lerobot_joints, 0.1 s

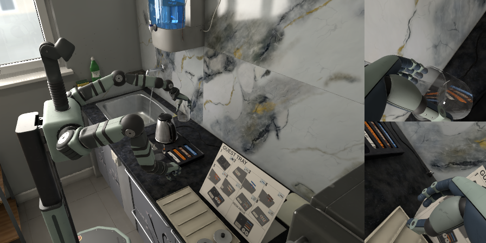R joints 123 28 -4 118 -30 32 -59, 505 -228 951, 23 8 -97, 91 34 25, 32, tips 13 17 105, 20 62 106, 5 61 105, -8 34 55. L joints 113 5 20 46 23 -26 -18, 735 204 1082, 1 1 -100, -100 -7 -1, 74, tips 12 6 104, 18 -80 106, 3 -81 106, -11 -79 102. Torso joints 821. Base. Camera 162 -1299 1928, 30 81 -50, 93 -36 -3
{"right_j1.pos": 122.9, "right_j2.pos": 28.0, "right_j3.pos": -3.9, "right_j4.pos": 118.0, "right_j5.pos": -30.2, "right_j6.pos": 31.8, "right_j7.pos": -58.7, "right_grip.pos": 40, "right_thumb_x.pos": 12.7, "right_thumb_y.pos": 17.2, "right_thumb_z.pos": 104.9, "right_index_x.pos": 20.2, "right_index_y.pos": 61.9, "right_index_z.pos": 105.6, "right_middle_x.pos": 5.2, "right_middle_y.pos": 61.5, "right_middle_z.pos": 105.5, "right_ring_x.pos": -8.5, "right_ring_y.pos": 33.8, "right_ring_z.pos": 55.4, "left_j1.pos": 113.0, "left_j2.pos": 4.7, "left_j3.pos": 19.8, "left_j4.pos": 46.1, "left_j5.pos": 23.2, "left_j6.pos": -26.2, "left_j7.pos": -17.6, "left_grip.pos": 92, "left_thumb_x.pos": 12.2, "left_thumb_y.pos": 6.5, "left_thumb_z.pos": 104.4, "left_index_x.pos": 17.9, "left_index_y.pos": -79.9, "left_index_z.pos": 105.5, "left_middle_x.pos": 3.5, "left_middle_y.pos": -81.3, "left_middle_z.pos": 105.5, "left_ring_x.pos": -10.6, "left_ring_y.pos": -78.6, "left_ring_z.pos": 102.3, "t1.pos": 821.3, "forward.pos": 0.0, "left.pos": 0.0, "turn_left.pos": 0.0}

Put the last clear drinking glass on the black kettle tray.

{"right_j1.pos": 122.9, "right_j2.pos": 28.1, "right_j3.pos": -3.9, "right_j4.pos": 118.1, "right_j5.pos": -30.3, "right_j6.pos": 31.8, "right_j7.pos": -58.8, "right_grip.pos": 40, "right_thumb_x.pos": 12.8, "right_thumb_y.pos": 17.2, "right_thumb_z.pos": 104.9, "right_index_x.pos": 20.0, "right_index_y.pos": 62.2, "right_index_z.pos": 105.6, "right_middle_x.pos": 5.2, "right_middle_y.pos": 61.2, "right_middle_z.pos": 105.7, "right_ring_x.pos": -8.6, "right_ring_y.pos": 33.9, "right_ring_z.pos": 55.9, "left_j1.pos": 116.7, "left_j2.pos": 1.9, "left_j3.pos": 23.7, "left_j4.pos": 53.5, "left_j5.pos": 26.5, "left_j6.pos": -22.3, "left_j7.pos": -15.3, "left_grip.pos": 74, "left_thumb_x.pos": 12.2, "left_thumb_y.pos": -9.5, "left_thumb_z.pos": 107.4, "left_index_x.pos": 17.0, "left_index_y.pos": -67.7, "left_index_z.pos": 106.4, "left_middle_x.pos": 3.1, "left_middle_y.pos": -75.2, "left_middle_z.pos": 105.5, "left_ring_x.pos": -9.9, "left_ring_y.pos": -75.9, "left_ring_z.pos": 102.4, "t1.pos": 821.1, "forward.pos": -0.1, "left.pos": 0.0, "turn_left.pos": 0.0}
